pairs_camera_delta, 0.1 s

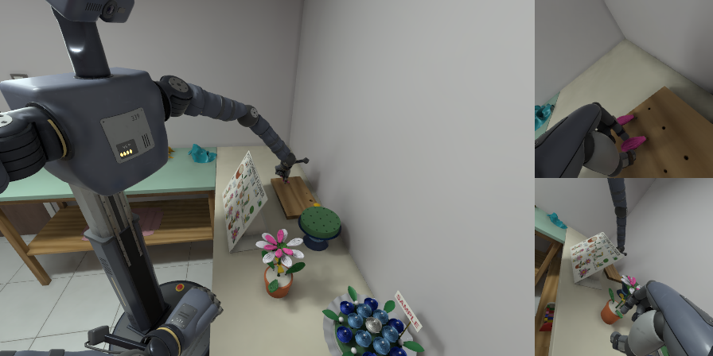R -144 303 540, 12 56 82, 37 -79 49, 18, tips 15 24 124, 15 70 125, 6 44 74, -10 40 66, -22 39 59. L 101 11 1393, -1 84 55, 18 54 -82, 7, tips 15 -30 125, 15 -60 126, 7 -43 71, -10 -40 63, -21 -39 57. Base. Camera 802, 5 -84 -53

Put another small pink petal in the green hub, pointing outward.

R: position x=+0 y=+0 z=+0 grip=-1 thumb thumb_x=+0 thumb_y=+0 thumb_z=+0 index index_x=+0 index_y=+0 index_z=+0 middle middle_x=+0 middle_y=+0 middle_z=+0 ring ring_x=+0 ring_y=+0 ring_z=-1 little little_x=+0 little_y=+0 little_z=+0 | L: position x=+0 y=-8 z=-5 grip=-7 thumb thumb_x=+0 thumb_y=-4 thumb_z=-1 index index_x=+0 index_y=+4 index_z=-1 middle middle_x=+0 middle_y=-1 middle_z=+1 ring ring_x=+0 ring_y=+0 ring_z=+0 little little_x=+0 little_y=+0 little_z=+0 | base forward=+0 left=+0 turn_left=+0.0
